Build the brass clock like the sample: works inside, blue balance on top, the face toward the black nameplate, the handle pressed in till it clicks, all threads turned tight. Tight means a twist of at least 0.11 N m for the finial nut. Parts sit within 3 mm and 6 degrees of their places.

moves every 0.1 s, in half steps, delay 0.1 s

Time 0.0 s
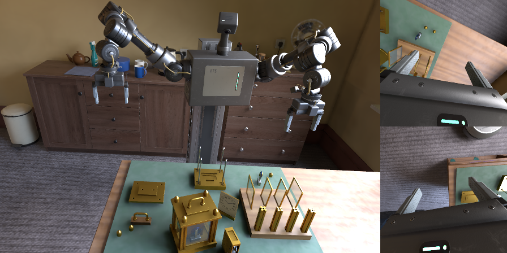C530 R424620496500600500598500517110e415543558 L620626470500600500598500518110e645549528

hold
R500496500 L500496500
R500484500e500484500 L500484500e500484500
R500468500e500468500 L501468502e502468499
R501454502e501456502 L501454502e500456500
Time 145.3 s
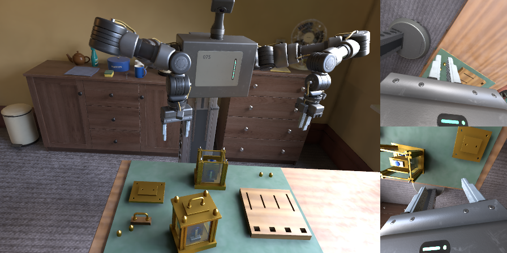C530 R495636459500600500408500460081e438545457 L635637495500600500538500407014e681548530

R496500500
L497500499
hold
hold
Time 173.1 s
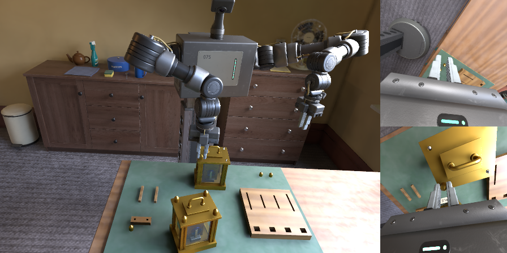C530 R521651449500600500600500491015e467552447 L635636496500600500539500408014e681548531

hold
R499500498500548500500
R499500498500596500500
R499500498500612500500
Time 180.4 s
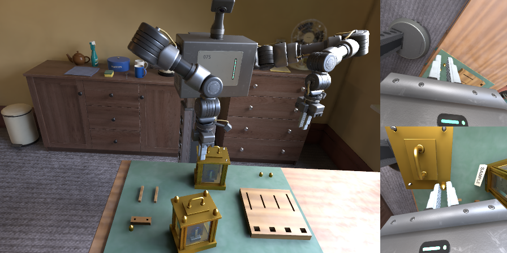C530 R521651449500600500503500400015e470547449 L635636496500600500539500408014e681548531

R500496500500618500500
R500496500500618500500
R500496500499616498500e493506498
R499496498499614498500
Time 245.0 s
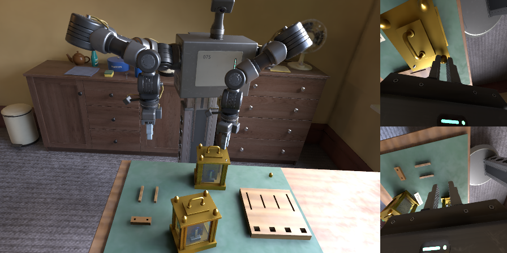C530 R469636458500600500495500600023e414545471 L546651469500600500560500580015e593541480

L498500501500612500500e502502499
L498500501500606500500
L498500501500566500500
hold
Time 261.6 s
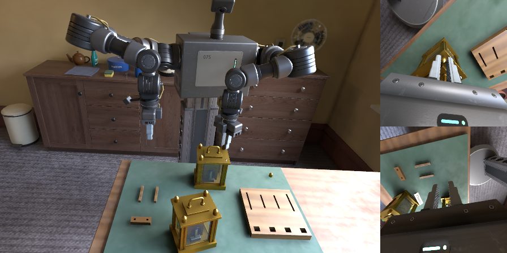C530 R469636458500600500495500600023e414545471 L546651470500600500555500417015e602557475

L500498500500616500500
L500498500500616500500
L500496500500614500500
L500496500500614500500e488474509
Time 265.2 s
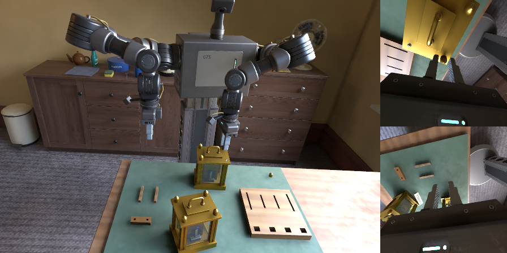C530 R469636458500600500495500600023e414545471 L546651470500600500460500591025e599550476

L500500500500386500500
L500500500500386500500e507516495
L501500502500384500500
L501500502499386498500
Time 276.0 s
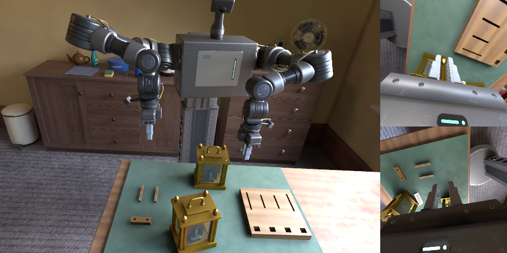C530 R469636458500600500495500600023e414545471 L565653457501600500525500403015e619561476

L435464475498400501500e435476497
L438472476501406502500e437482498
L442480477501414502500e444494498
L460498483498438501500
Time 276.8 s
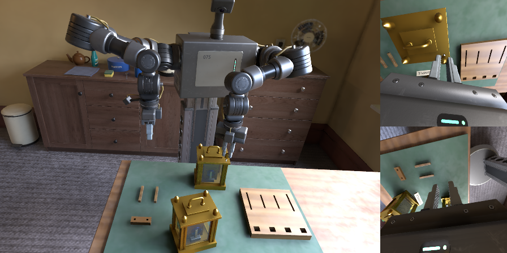C530 R469636458500600500495500600023e414545471 L546648449500600500595500468015e598558474

hold
L500502500
L502506499
L502508499
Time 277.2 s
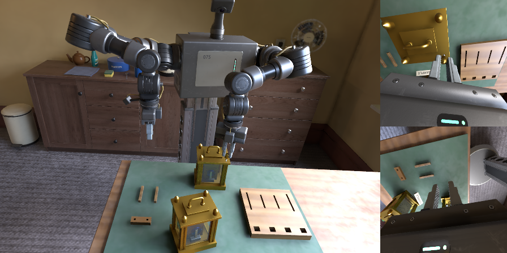C530 R469636458500600500495500600023e414545471 L546648450500600500595500468015e598559474

L500508500
L501508502
L501508502
L500508500
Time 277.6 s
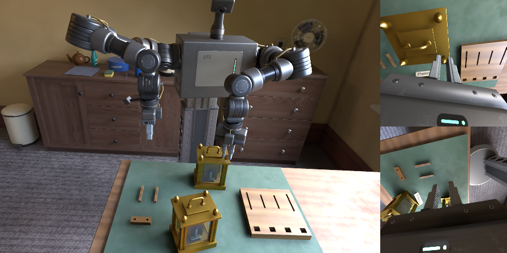C530 R469636458500600500495500600023e414545471 L546650450500600500595500468015e598560474

L500508500
hold
L500502500
hold
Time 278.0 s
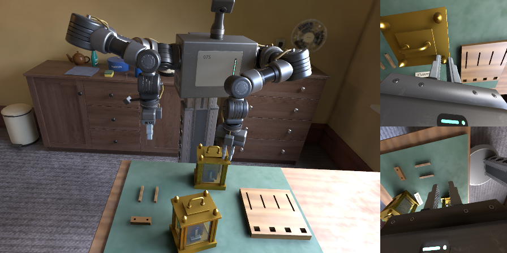C530 R469636458500600500495500600023e414545471 L546651450500600500595500468015e598561474

hold
L500500500500548500500
L500500500500594500500e491474505
L500500500500610500500
L500500500500612500500
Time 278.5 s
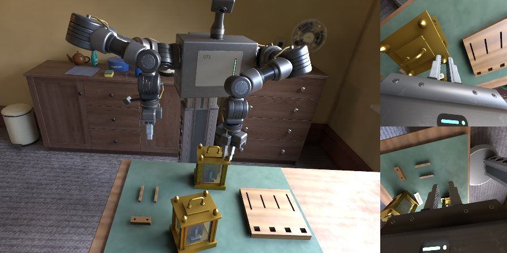C530 R469636458500600500495500600023e414545471 L546651450500600500571500429015e597558474

L500500500500612500500e484472508
L500500500500612500500
L500500500500612500500
L500500500500614500500
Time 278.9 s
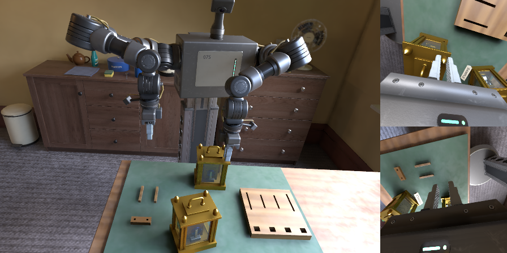C530 R469636458500600500495500600023e414545471 L546651450500600500493500400015e594552476

L500500500500612500500
L500500500500612500500e496496501
L500500500500610500500
L500500500500610500500e500500500
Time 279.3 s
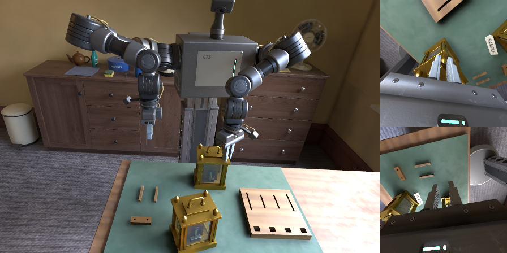C530 R469636458500600500495500600023e414545471 L546651450500600500414500449015e592548477

L500500500499612498500e501506497
L500500500500612500500e502502499
L500500500500612500500e500500500
L500500500500612500500e498500501
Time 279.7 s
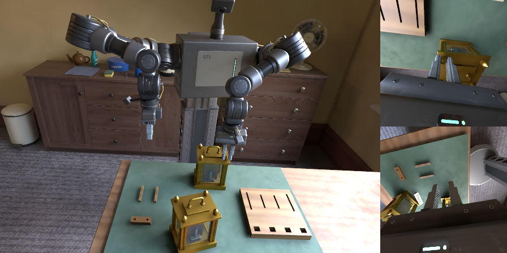C530 R469636458500600500495500600023e414545471 L546651450500600500402500521015e592549477

L500500500500612500500e500500500
L500500500500612500500e500500500
L500500500500612500500e498498501
L500500500500612500500e500500500
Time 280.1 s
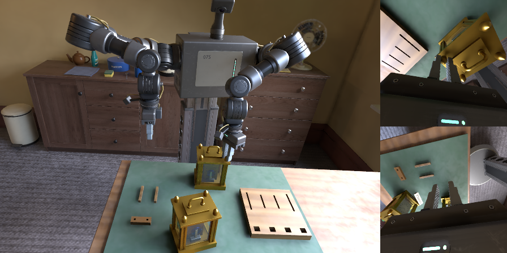C530 R469636458500600500495500600023e414545471 L546651450500600500461500592015e592549477

L500500500500612500500e502502499
L500500500500612500500e500500500
L500500500500612500500e500500500
L500500500500614500500
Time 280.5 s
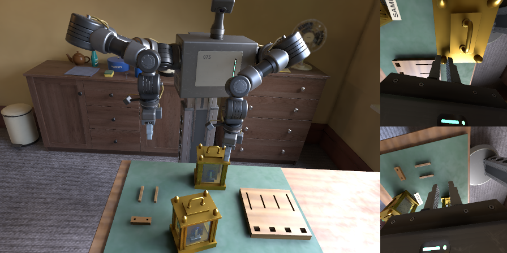C530 R469636458500600500495500600023e414545471 L546651450500600500544500590015e592549477

L500500500500612500500
L500500500500604500500
L500498500500566500500
hold
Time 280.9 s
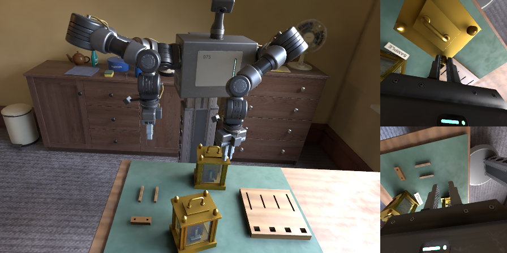C530 R469636458500600500495500600023e414545471 L546651450500600500591500542015e589545479

hold
hold
L500498500500454500510
L500498500500406500500
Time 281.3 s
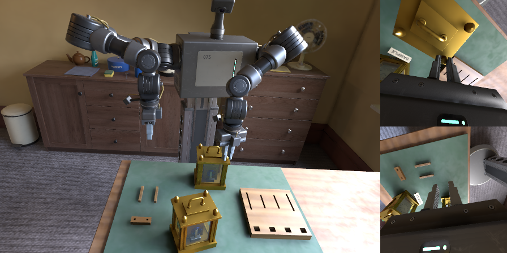C530 R469636458500600500495500600023e414545471 L546651450500600500590500543015e589545479

L500498500500388500500
L502500499500386500500
L500500500498388501500
L501500502500388500500
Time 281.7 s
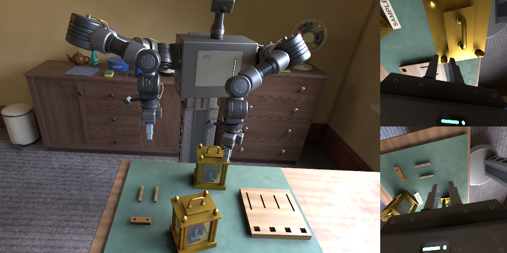C530 R469636458500600500495500600023e414545471 L546651449500600500528500596025e593550477

L501500502500388500500
L500500500500386500500
L500500500500386500500
L500500500500388500500
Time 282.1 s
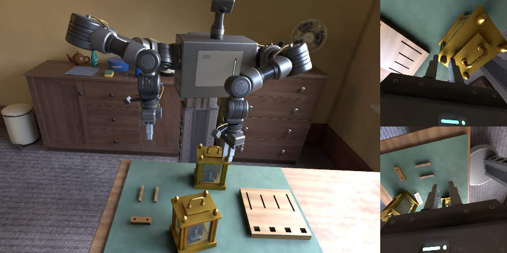C530 R469636458500600500495500600023e414545471 L546651449500600500445500584025e597556475

L500500500500388500500e505518496
L500500500500386500500e502504499
L501500502500390500500e496494501
L501500502500388500500
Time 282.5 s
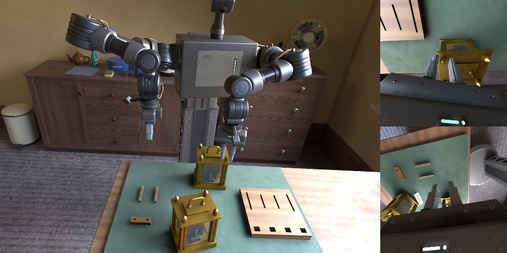C530 R469636458500600500495500600023e414545471 L546651449500600500401500514025e598560474

L500500500500386500500e500500500
L500500500500386500500e498496501
L500500500500386500500e498496501
L499500503500388500500e500500500
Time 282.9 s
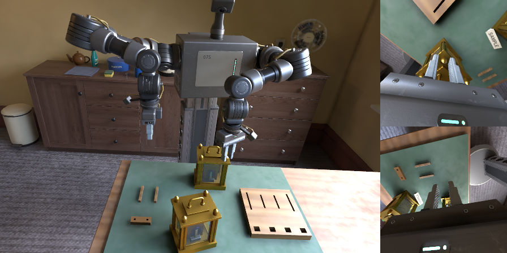C530 R469636458500600500495500600023e414545471 L546651449500600500425500434025e598560474

L501498502500388500500e498498501
L500500500500388500500e500502500
L500500500500388500500e500500500
L500500500500386500500e498496501
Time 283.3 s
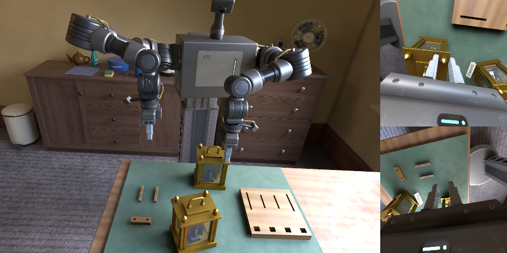C530 R469636458500600500495500600023e414545471 L546651450500600500511500401025e598560474

L500500500500386500500e500500500
L500500500501388502500e502502499
L500500500501388502500e502502499
L501500502500396500475
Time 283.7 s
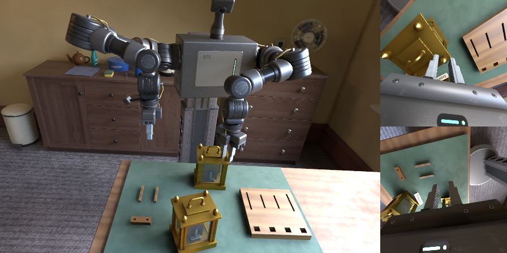C530 R469636458500600500495500600023e414545471 L546651449500600500576500435025e598560474

L501498502500434500500
L502500499500478500500
hold
hold
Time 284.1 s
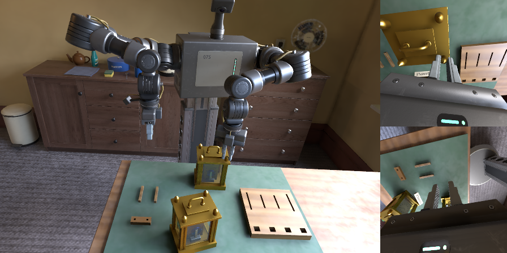C530 R469636458500600500495500600023e414545471 L546651450500600500595500470015e599562474

L500500500500500500500
L500500500500508500500
L500498500500548500500
L500498500500590500500e491474505
L500498500500610500500
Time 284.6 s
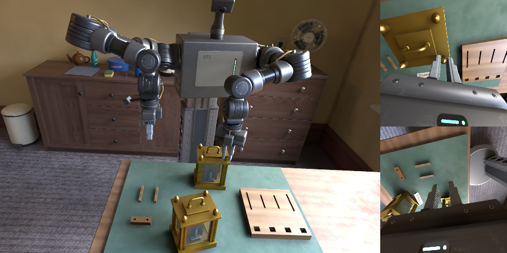C530 R469636458500600500495500600023e414545471 L546651450500600500590500456015e598561474

L500496500500612500500
L500496500500614500500
L500496500500614500500e485464510
L500496500500612500500
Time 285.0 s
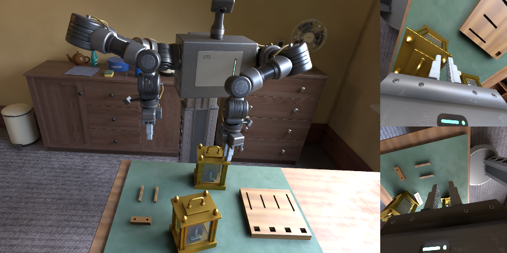C530 R469636458500600500495500600023e414545471 L546651450500600500526500403015e596556475

L500496500500614500500
L500496500500612500500
L500496500500612500500e489482506
L500496500498614501500e497490503
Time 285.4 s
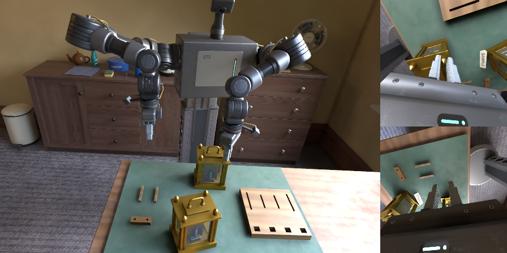C530 R469636458500600500495500600023e414545471 L546651450500600500444500417015e593549477

L500496500498614501500e499494503
L500496500500612500500e501496502
L500496500500612500500e500500500
L500496500500614500500e502500499
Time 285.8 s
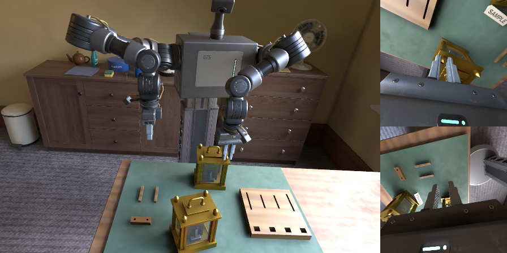C530 R469636458500600500495500600023e414545471 L546651450500600500401500488015e592548477

L500496500498612501500e502500499
L500496500500614500500e501496502
L500496500500612500500e501496502
L500496500500612500500e501496502
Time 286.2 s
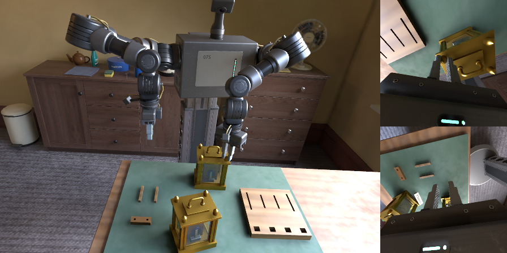C530 R469636458500600500495500600023e414545471 L546651450500600500434500575015e592548477

L500496500500614500500e501496502
L500496500500612500500e502500499
L500496500500612500500e500498500
L500496500500614500500e501494502
